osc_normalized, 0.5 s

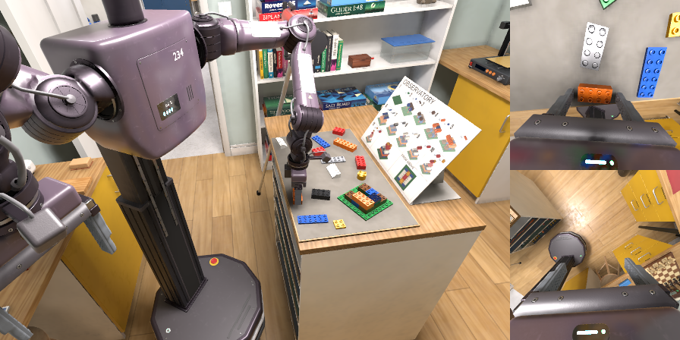R 284 -419 1248, 0 0 -100, 0 -100 0, 110. L 353 232 858, 0 0 -100, 36 -93 0, 80. Base. Camera 595 -483 1557, -39 68 -62, 90 44 -8

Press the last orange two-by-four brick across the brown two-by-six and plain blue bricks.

[0.000, 0.000, 0.000, 0.000, 0.000, 0.000, -1.00, -0.001, 0.003, -0.048, 0.000, 0.000, 0.000, 0.12, 0.000, 0.000, 0.000]
